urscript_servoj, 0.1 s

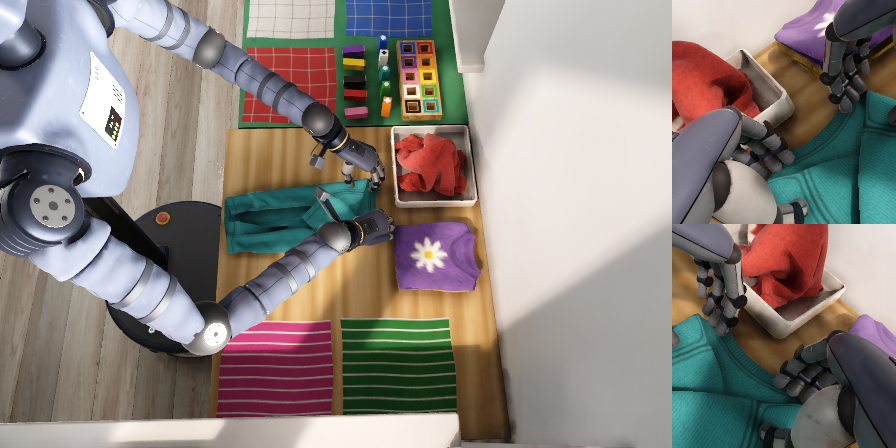R joints 39 25 -63 73 40 -35 28, 590 -59 782, -1 23 -97, 92 38 8, 34, tips 15 22 124, 21 71 125, 4 71 125, -13 72 122, -28 74 109. L joints 26 17 -45 79 19 -46 34, 579 51 783, 3 -22 -98, -98 21 -8, 33, tips 15 -23 124, 21 -71 126, 4 -71 125, -12 -72 121, -28 -73 110. Torso joints 774. Base. Camera 488 -535 1985, 2 37 -93, 100 -3 1
servoj([0.6759, 0.4313, -1.1036, 1.2776, 0.6932, -0.6117, 0.4826]) # right
rq_move(166) # right
set_thumb([0.015, 0.022, 0.124]) # right
set_index([0.021, 0.071, 0.125]) # right
set_middle([0.004, 0.071, 0.125]) # right
set_ring([-0.013, 0.072, 0.122]) # right
set_little([-0.028, 0.074, 0.109]) # right
servoj([0.4550, 0.3007, -0.7879, 1.3768, 0.3357, -0.7942, 0.5886]) # left
rq_move(167) # left
set_thumb([0.015, -0.023, 0.124]) # left
set_index([0.021, -0.071, 0.126]) # left
set_middle([0.004, -0.071, 0.125]) # left
set_ring([-0.012, -0.072, 0.121]) # left
set_little([-0.028, -0.073, 0.110]) # left
set_torso([0.774])
set_base([0.000, 0.000, 0.0000])

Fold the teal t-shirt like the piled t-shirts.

servoj([0.6706, 0.4238, -1.1060, 1.2586, 0.6921, -0.5972, 0.4763]) # right
set_thumb([0.015, 0.022, 0.125]) # right
set_middle([0.004, 0.072, 0.126]) # right
set_little([-0.028, 0.073, 0.109]) # right
servoj([0.4534, 0.2941, -0.7896, 1.3544, 0.3323, -0.7760, 0.5854]) # left
set_base([0.000, 0.000, -0.0004])
